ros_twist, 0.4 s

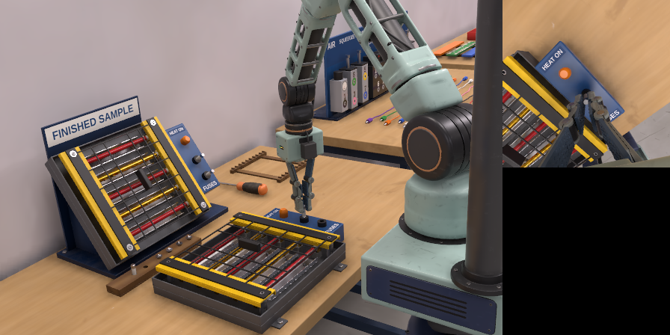R 457 -207 95, 0 1 -100, -44 -90 0, 9. Base. Camera -316 909 714, 60 -72 -36, -79 -61 -8

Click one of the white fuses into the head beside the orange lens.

twist: {linear: {x: 0.000, y: 0.001, z: -0.028}, angular: {x: 0.00, y: -0.01, z: 0.00}}
gripper: {position: 0.000}
cmd_vel: {linear: {x: 0.000, y: 0.000}, angular: {z: 0.000}}
